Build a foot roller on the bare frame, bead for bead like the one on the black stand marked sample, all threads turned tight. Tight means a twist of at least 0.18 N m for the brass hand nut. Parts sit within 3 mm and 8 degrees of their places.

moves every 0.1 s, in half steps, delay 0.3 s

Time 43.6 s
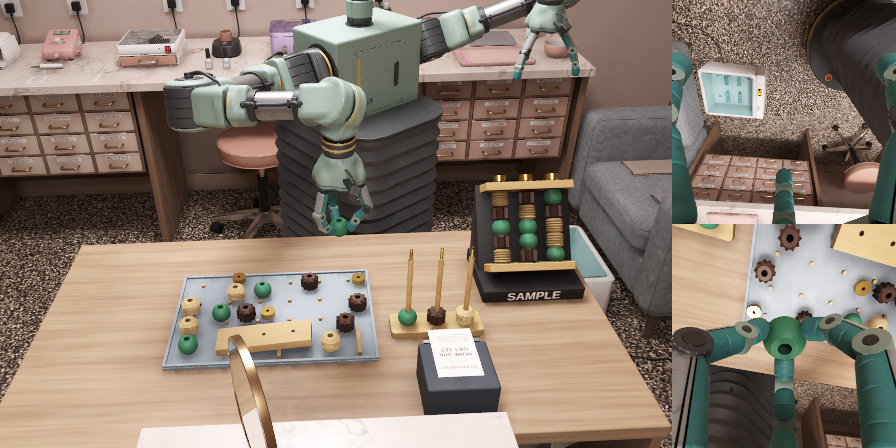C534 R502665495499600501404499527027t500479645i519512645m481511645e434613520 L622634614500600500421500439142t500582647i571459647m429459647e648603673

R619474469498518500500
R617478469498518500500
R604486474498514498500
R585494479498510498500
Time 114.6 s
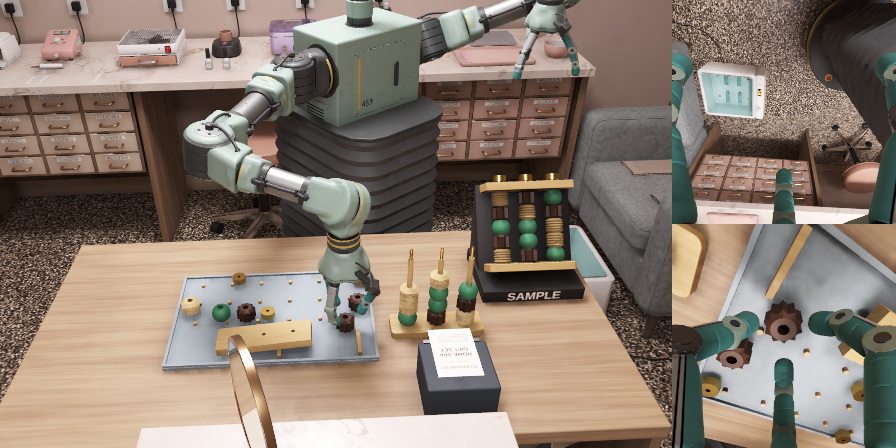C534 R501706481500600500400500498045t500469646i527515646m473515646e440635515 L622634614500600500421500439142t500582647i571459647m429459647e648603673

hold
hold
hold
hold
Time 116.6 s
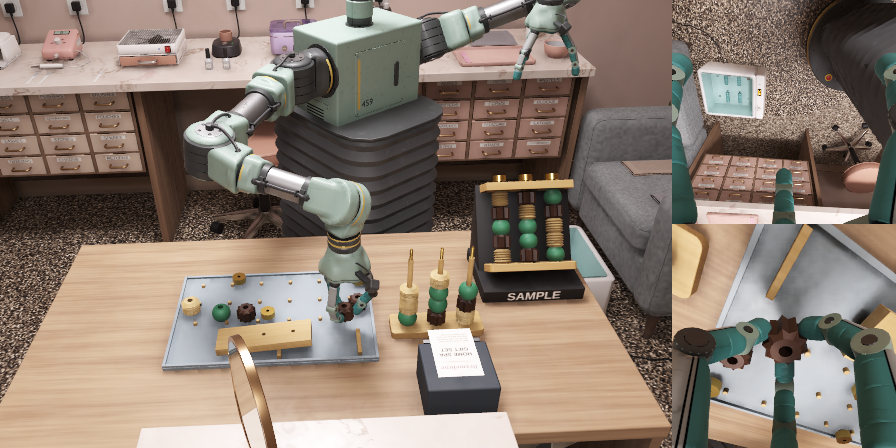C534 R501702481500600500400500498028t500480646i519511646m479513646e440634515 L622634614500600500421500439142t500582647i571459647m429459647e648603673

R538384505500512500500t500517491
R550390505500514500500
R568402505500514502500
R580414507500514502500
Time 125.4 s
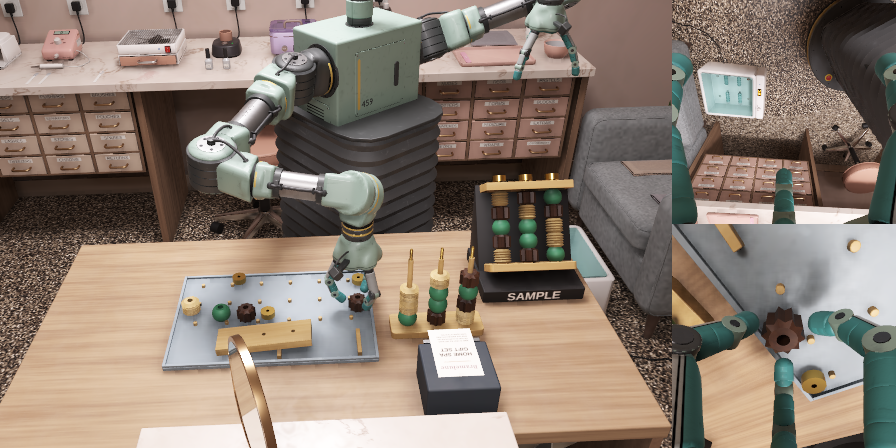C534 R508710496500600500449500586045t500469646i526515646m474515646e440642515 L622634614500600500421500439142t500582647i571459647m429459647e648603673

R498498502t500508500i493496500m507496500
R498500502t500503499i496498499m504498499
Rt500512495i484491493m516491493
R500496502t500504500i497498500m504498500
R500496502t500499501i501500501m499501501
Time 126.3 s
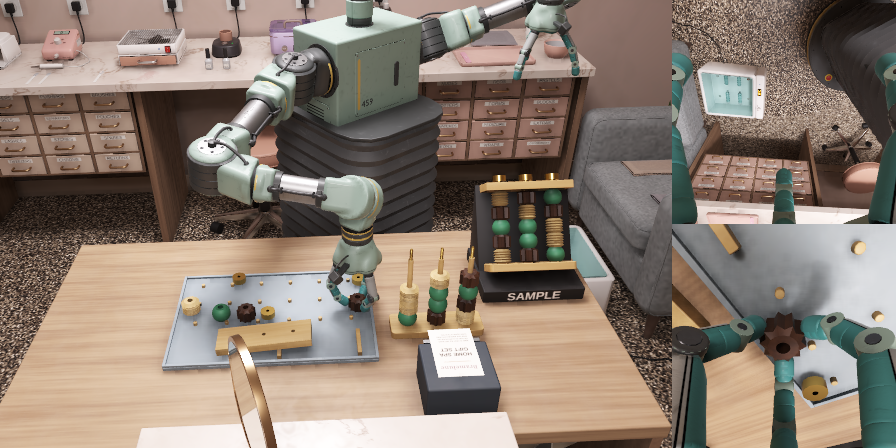C534 R508711496500600500449500586033t500475646i521512646m480512646e440642515 L622634614500600500421500439142t500582647i571459647m429459647e648603673

R500426500500498500500i469482477
R502396498500492500500t500525486
R506380497500486500500
R515374494500482500500
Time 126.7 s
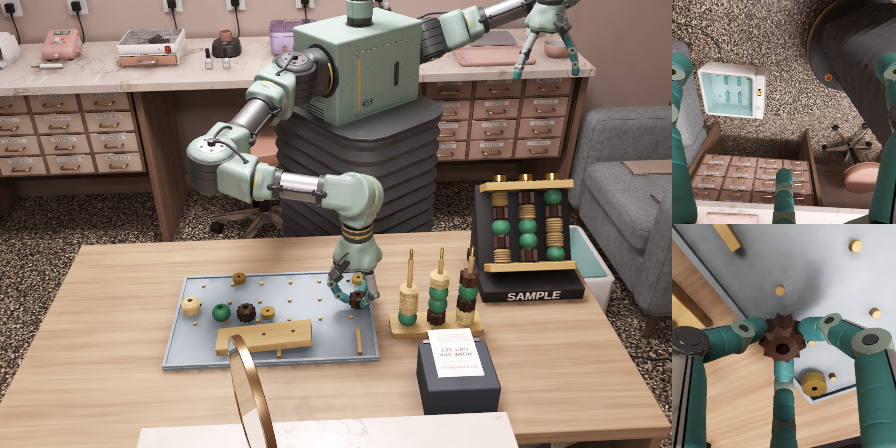C534 R508708496500600500449500586028t500477645i519511645m481511644e440641515 L622634614500600500421500439142t500582647i571459647m429459647e648603673

R525376491500480500500
R537382483500478500500
R550388476500476502500
R565400468500478502500
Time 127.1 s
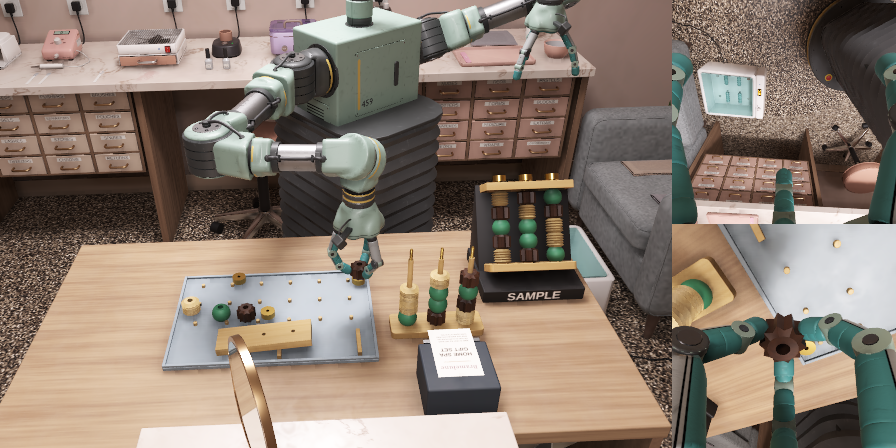C534 R509687495500600500442500582028t500477645i519511645m481511644e441632514 L622634614500600500421500439142t500582647i571459647m429459647e648603673

R576412462500480500500
R578436460500484500500
R571458465500488500500
R545480478500492500500
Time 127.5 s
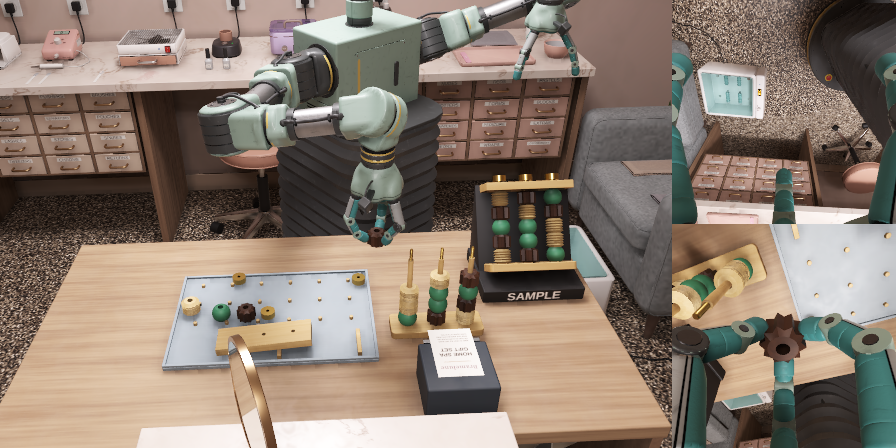C534 R518666490500600500431500572028t500477645i519511645m481511644e452620511 L622634614500600500421500439142t500582647i571459647m429459647e648603673

hold
hold
R496498501498500500500
hold
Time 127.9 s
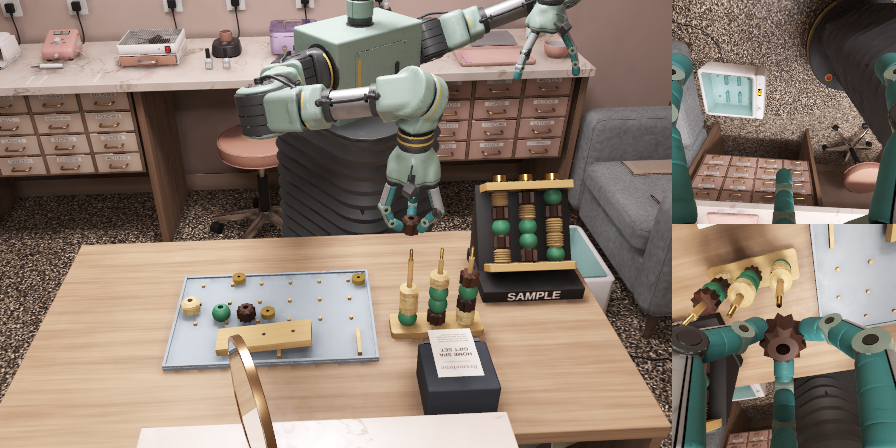C534 R532657484500600501425499566028t500477645i519511645m481511644e468613510 L622634614500600500421500439142t500582647i571459647m429459647e648603673

R498512498
R497534494
R495550491
R495552495
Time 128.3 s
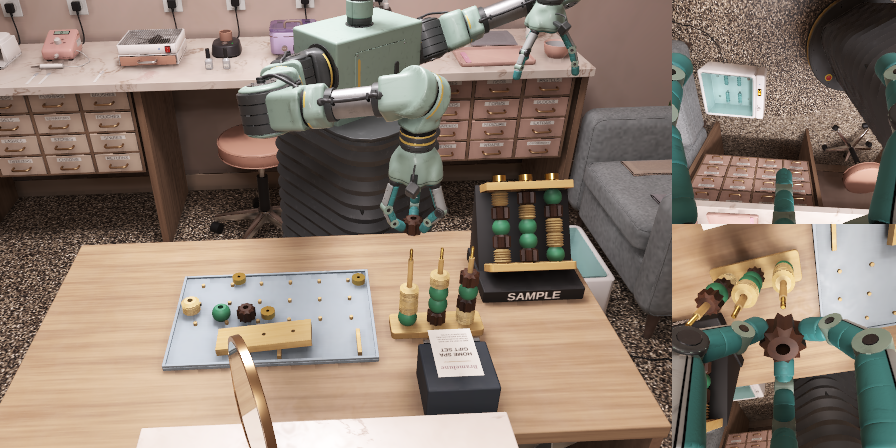C534 R532657483500600500424500565028t500477645i519511645m481511644e468612510 L622634614500600500421500439142t500582647i571459647m429459647e648603673

R496548499
R498544502
R498548502
R500558502
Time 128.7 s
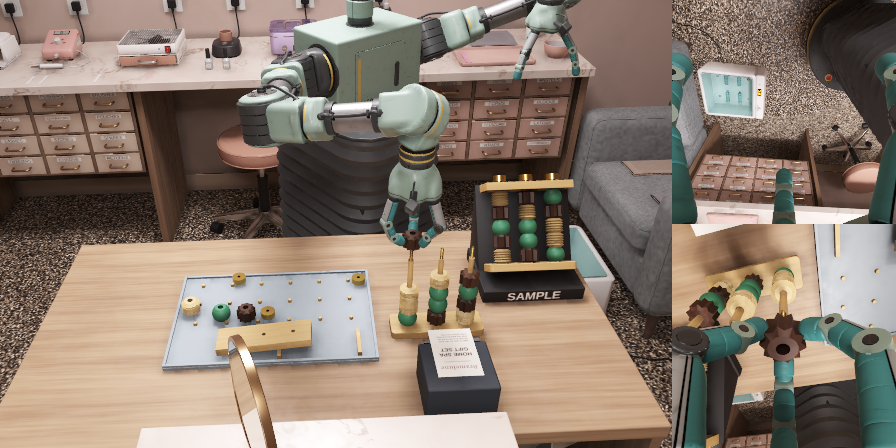C534 R532665482499600500424499565028t500477645i519511645m481511644e467617509 L622634614500600500421500439142t500582647i571459647m429459647e648603673

R498568502
R498572502
R498556502
R498530502
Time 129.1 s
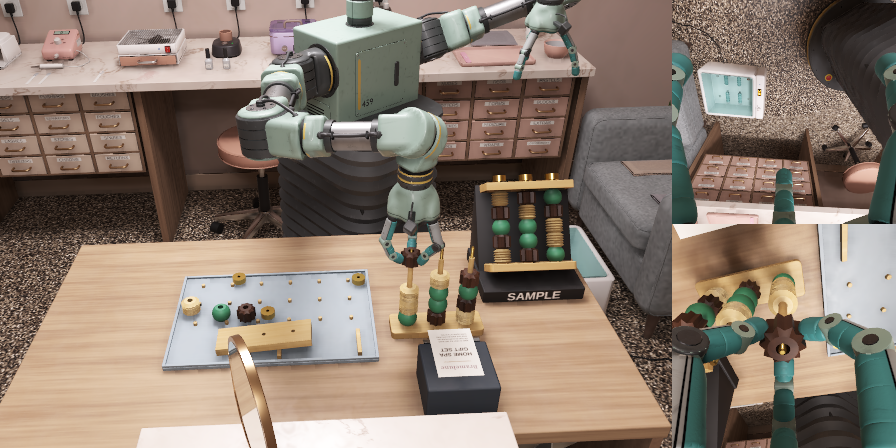C534 R531675482500600500424500565028t500477644i519511645m481511644e466623508 L622634614500600500421500439142t500582647i571459647m429459647e648603673

R498506502498500498500
hold
hold
hold
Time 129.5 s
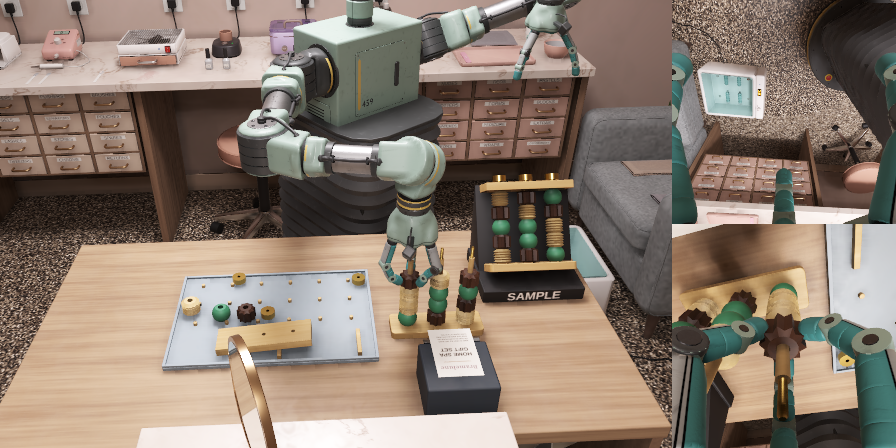C534 R531687482500600500424499565028t500477644i519511645m481511644e466630508 L622634614500600500421500439142t500582647i571459647m429459647e648603673

hold
R500496502t500513494i483490490m517490491
R500494502t500499500i499500500m501500500
Rt500499500i501501500m499501500
R498492502t500498500i502501500m498501500
R498490502t500498500i502501500m498501500
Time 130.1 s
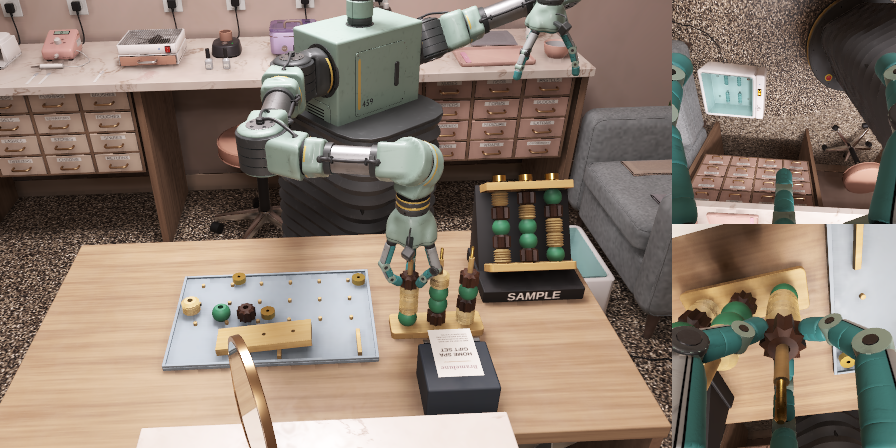C534 R531687482500600500424500565028t500477645i519511645m481511645e465630508 L622634614500600500421500439142t500582647i571459647m429459647e648603673

R498482502
R498456502
R500424502t500499500i503502500m497502500
R499396504t500498501i504502501m496502501
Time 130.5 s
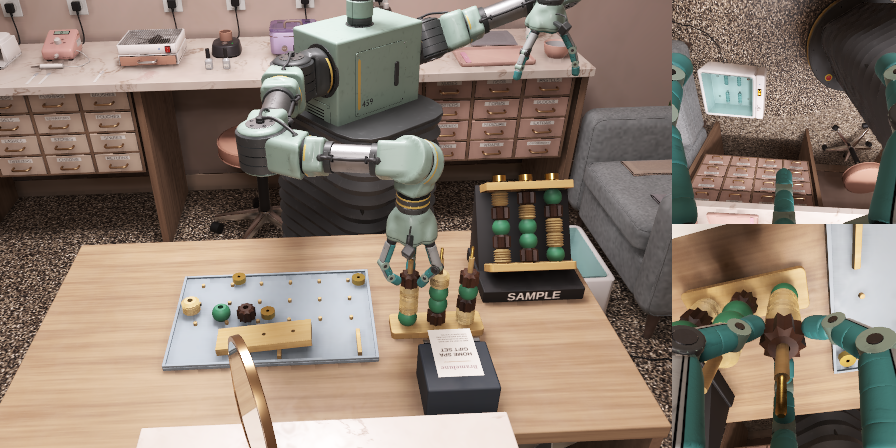C534 R531686482500600500424500565034t500474645i521512645m479512645e465629508 L622634614500600500421500439142t500582647i571459647m429459647e648603673

R493388505t500497501
R467406506500498502500t500497501m497501501
R436438508500496502500i502501501
R406482512500494500500m499501500
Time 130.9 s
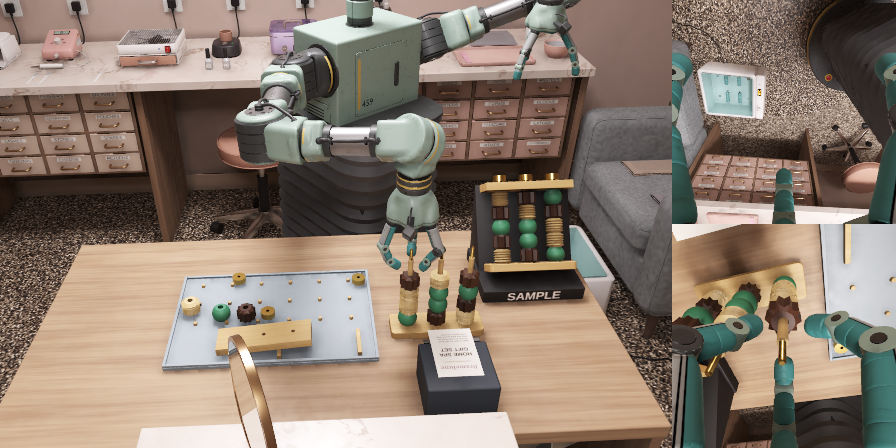C534 R531674482500600500424501565039t500472645i524514646m476514645e466622509 L622634614500600500421500439142t500582647i571459647m429459647e648603673

R387516513500492500500
R381538514502492500500
R383548515502492500500
R387554515502490500500
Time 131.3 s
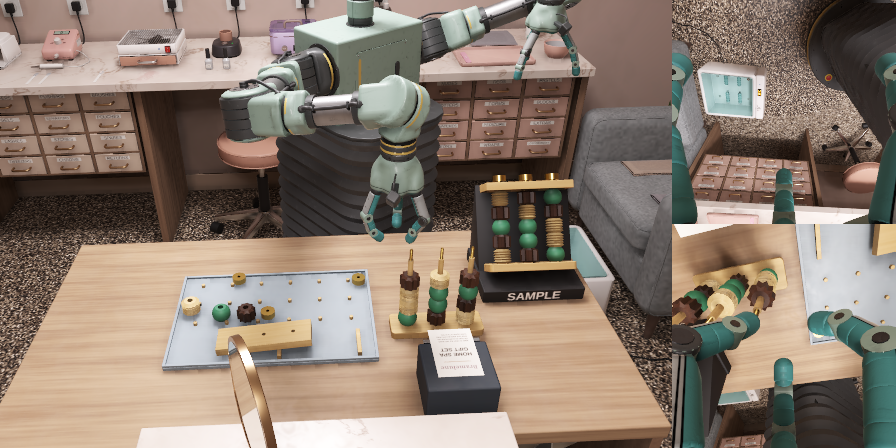C534 R522661483500600499423501564045t500469646i526515647m473515646e457615511 L622634614500600500421500439142t500582647i571459647m429459647e648603673

R389556516500490500500
R391558514500490500500
R391558514500490502500
R391560514500490502500
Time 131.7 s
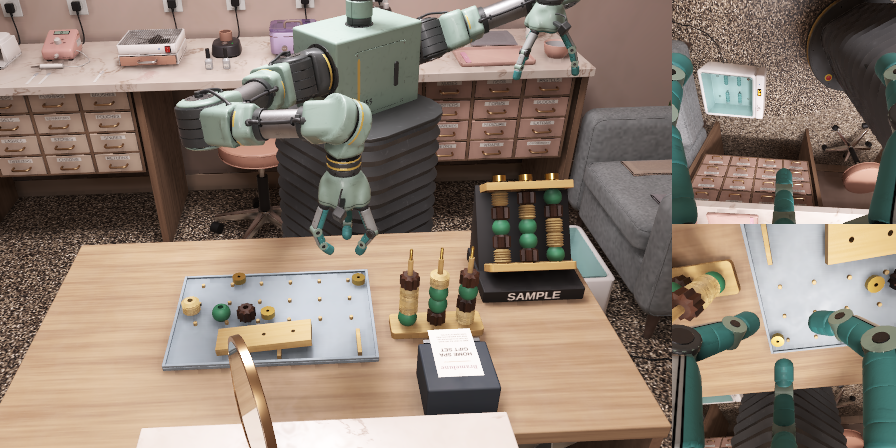C534 R499670485500600500419500559045t500469646i527515647m473515646e437621517 L622634614500600500421500439142t500582647i571459647m429459647e648603673

R391562514500492500500
R393562514500492500500
R395562514500492500500
R403556513
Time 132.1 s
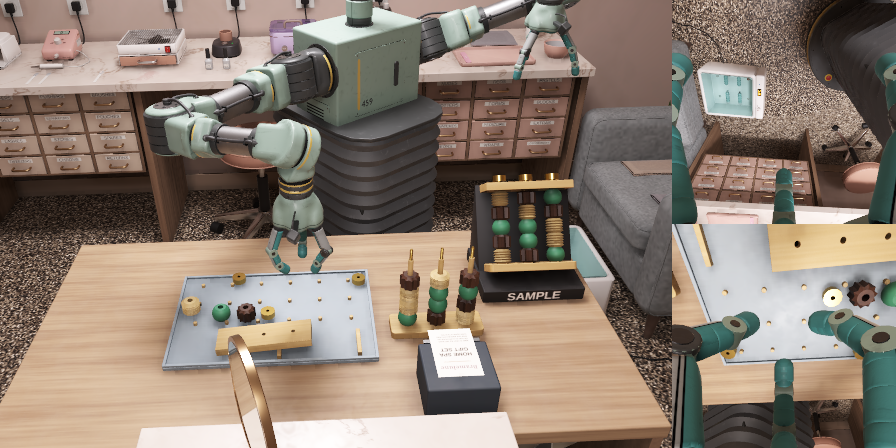C534 R478682487500600500415500553045t500469646i527515647m473515646e420628526 L622634614500600500421500439142t500582647i571459647m429459647e648603673

R416548511500496500500
R449530507
R479512505
hold
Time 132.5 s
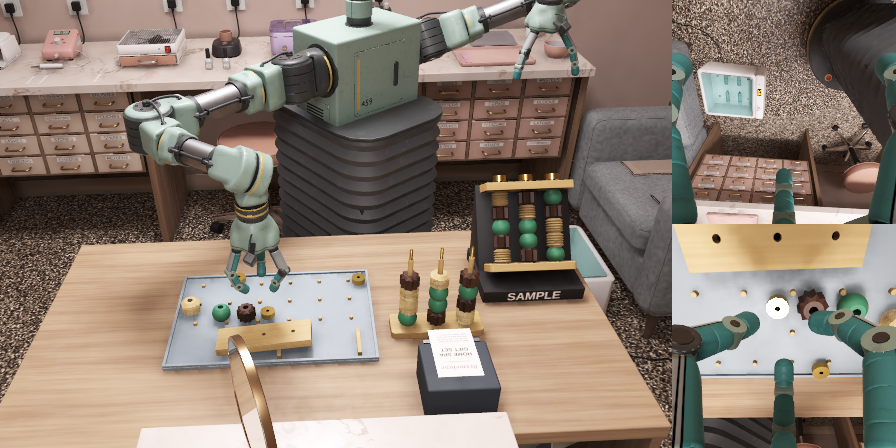C534 R458694490500600500413500549045t500469646i527515647m473515646e407632538 L622634614500600500421500439142t500582647i571459647m429459647e648603673

R502496502
hold
hold
R500514502498496500500i499499499
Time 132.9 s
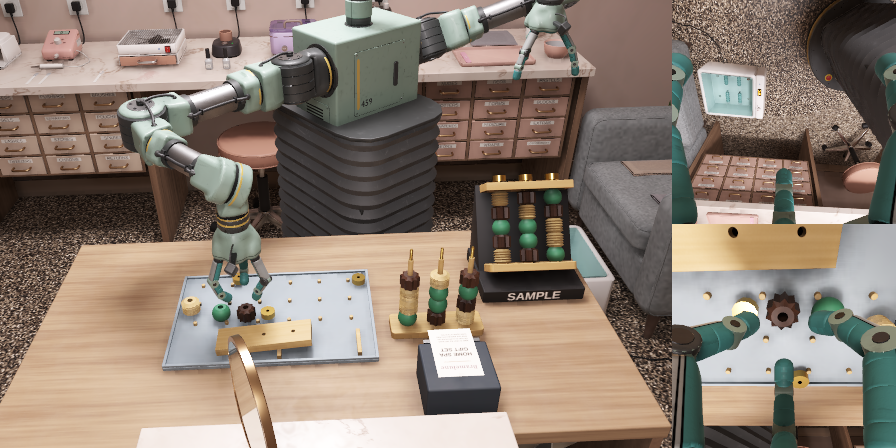C534 R452698490500600500413500548045t500469646i527515647m473515646e404633542 L622634614500600500421500439142t500582647i571459647m429459647e648603673

R502532502498492500500t500503499i494496498m505497499
R501544504500492500500t500501501i499499500m501499501
R502544502500494500500t500505499i493496498m506496498
R500542502t500499501i501501501m500500501
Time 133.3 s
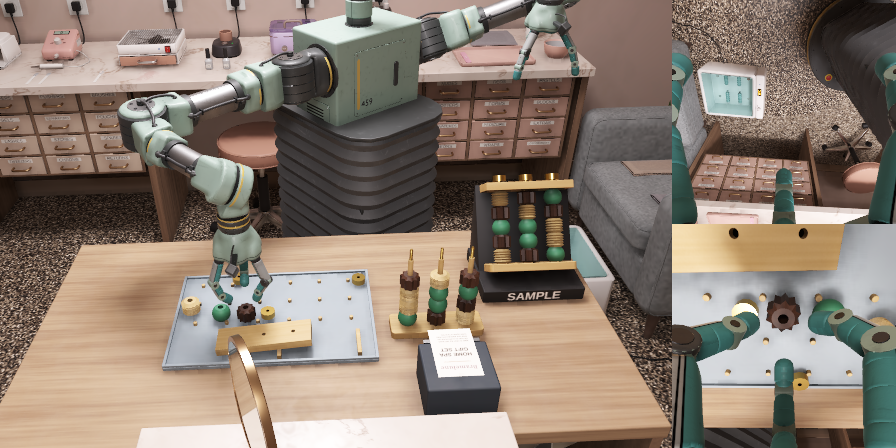C534 R452700490500600500412500547045t500469646i526515646m473515646e404633542 L622634614500600500421500439142t500582647i571459647m429459647e648603673

R500536502i502502501m499501501
R499520504t500498501m497502501
R499506504
R500498502
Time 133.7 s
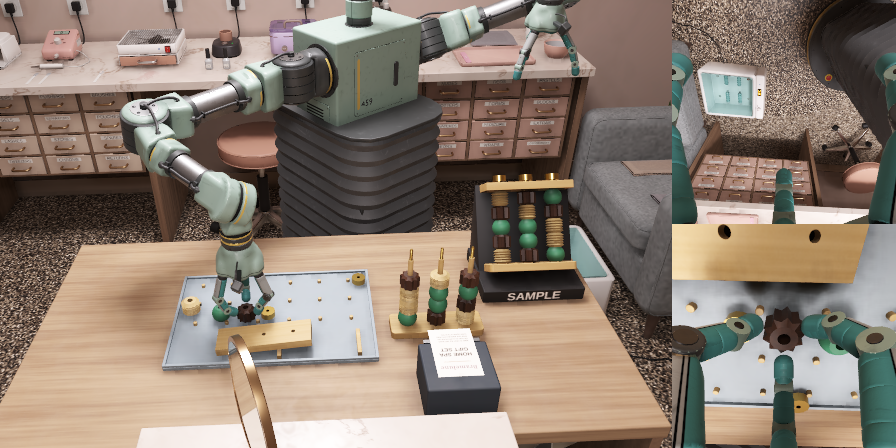C534 R452709490500600500410500544038t500472646i522513646m477513646e405633541 L622634614500600500421500439142t500582647i571459647m429459647e648603673

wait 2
R500498502t500506500i496497500m504498500
hold
Rt500506500i495497500m504498500
Rt500504500i496498500m504497500
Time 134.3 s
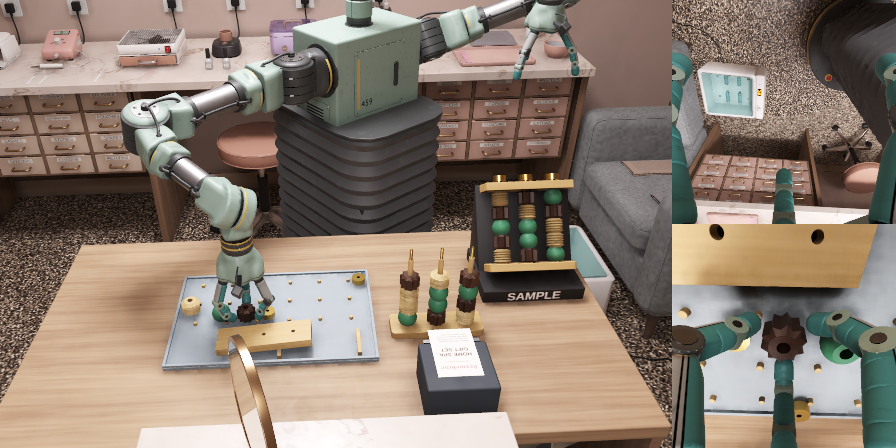C534 R452711490500600500410500544042t500471647i525515647m475515647e405634540 L622634614500600500421500439142t500582647i571459647m429459647e648603673

Rt500505498i494496498m506496498
Rt500513494i484491492m516491492
R500494502t500519490i477487486m523487486
R500486502t500516492i480488488m520489489
R500460502t500515493i481489489m519489490
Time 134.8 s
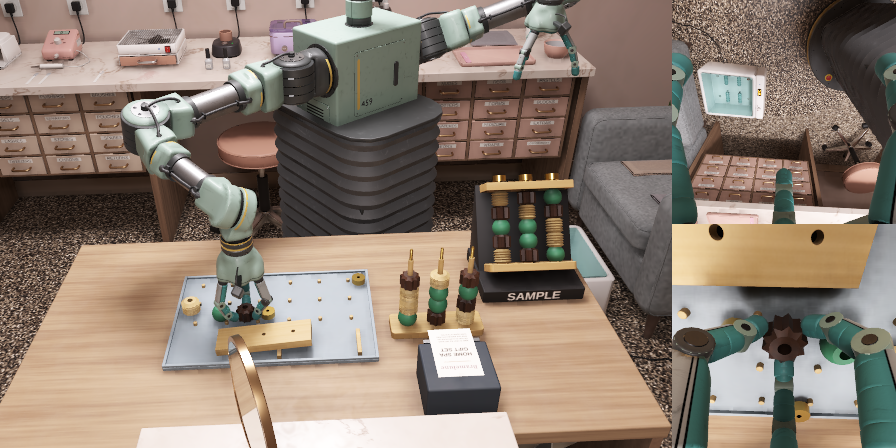C534 R452711490500600500410500544032t500477647i521512647m479512647e405634540 L622634614500600500421500439142t500582647i571459647m429459647e648603673

R504432503t500516492i479488488m521488488
R524410501t500517492i478487487m522487488
R544402500
R569406497m522487487
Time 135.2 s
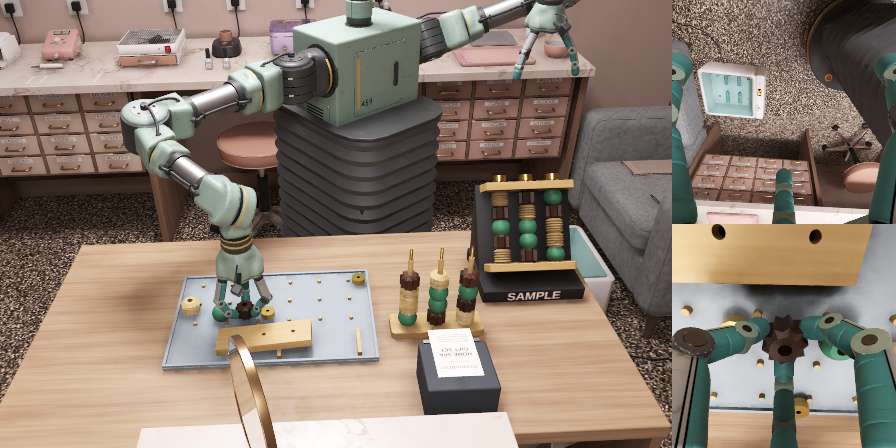C534 R452709490500600500410500544029t500479646i519511646m480512646e405634541 L622634614500600500421500439142t500582647i571459647m429459647e648603673

R583416497
R593424496500502502500
R597430497e568476440
R600434495500502500500e575468439
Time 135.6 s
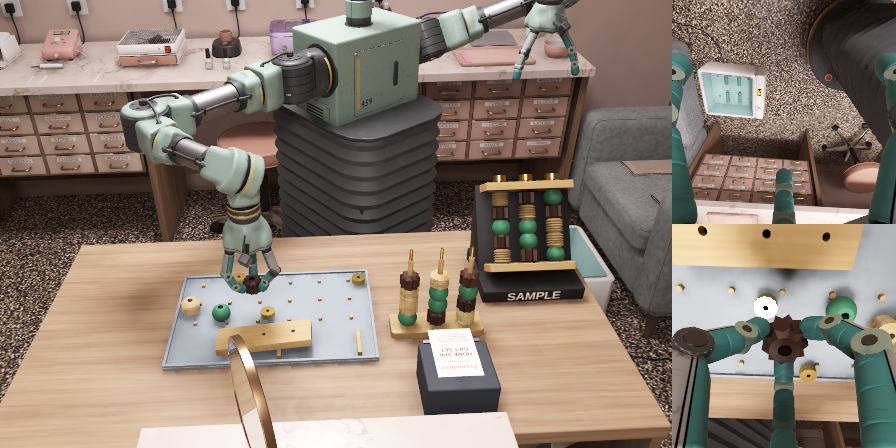C534 R459692490500600499410501544029t500479646i519511646m480512646e407632538 L622634614500600500421500439142t500582647i571459647m429459647e648603673

R601438495
R603442496500502500500
R603446496
R606448494500502500500
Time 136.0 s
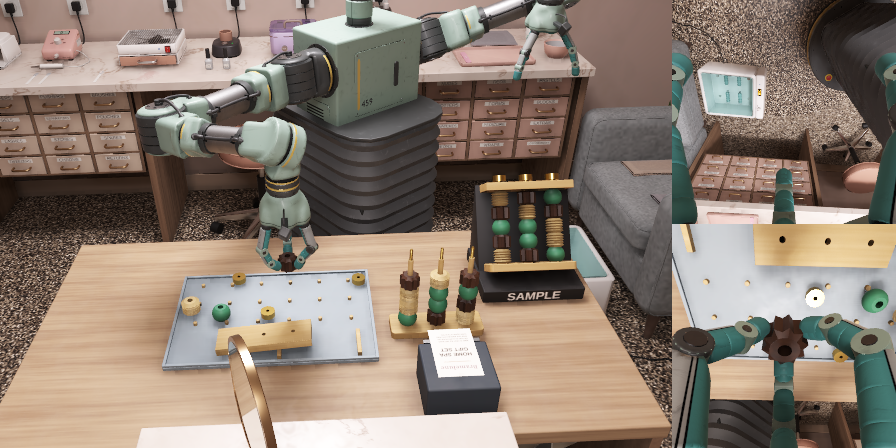C534 R477678489500600499411500545029t500479646i519511646m480511646e419628527 L622634614500600500421500439142t500582647i571459647m429459647e648603673

R608450494
R608452494500502498500i479486487m523488487
R607456496
R610460494500502500500
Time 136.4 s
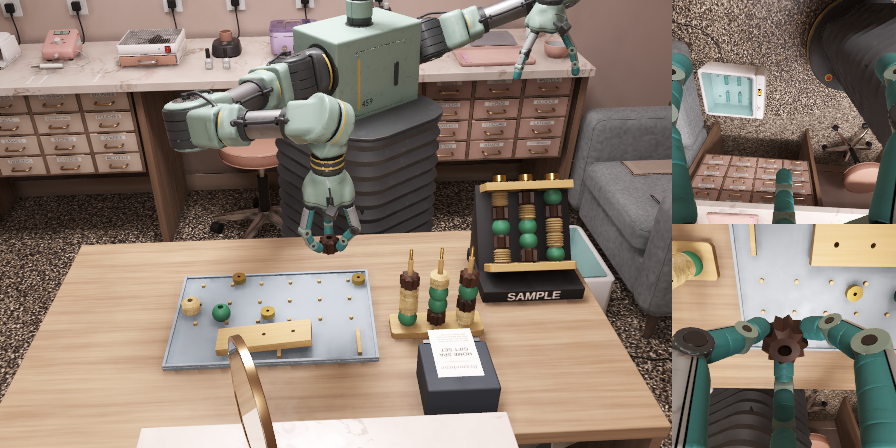C534 R497668487499600500411500546029t500479646i519511646m480511646e435622518 L622634614500600500421500439142t500582647i571459647m429459647e648603673

R612464495
R614470495
R612478495498502498500
R600492495
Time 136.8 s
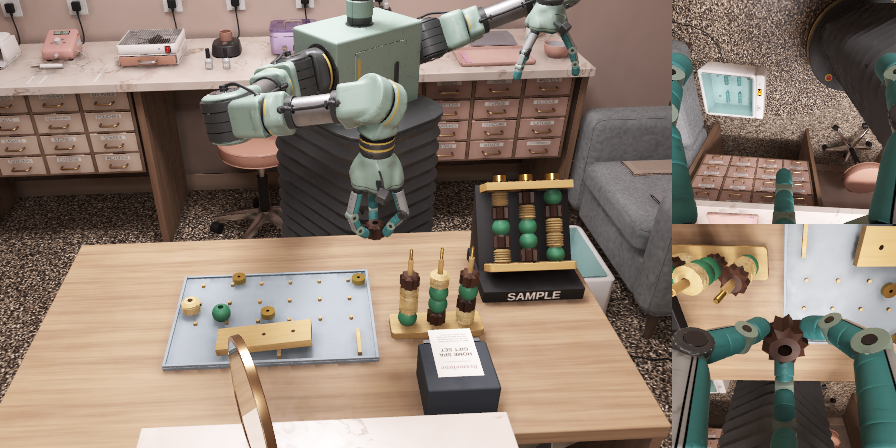C534 R518660486500600500412500547029t500479646i520511646m480512646e454616512 L622634614500600500421500439142t500582647i571459647m429459647e648603673

R579504496
R547508498
hold
hold
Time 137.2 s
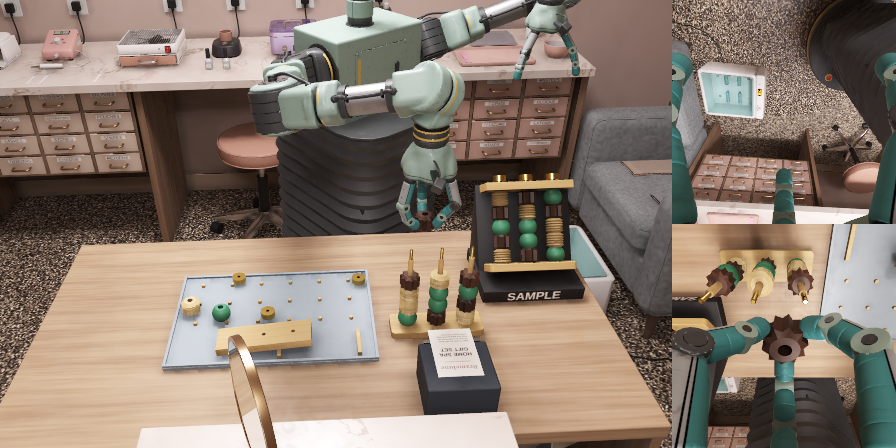C534 R540656484500600500412500548029t500479646i520511646m480512646e475612510 L622634614500600500421500439142t500582647i571459647m429459647e648603673

R496498501500500500500
hold
hold
hold
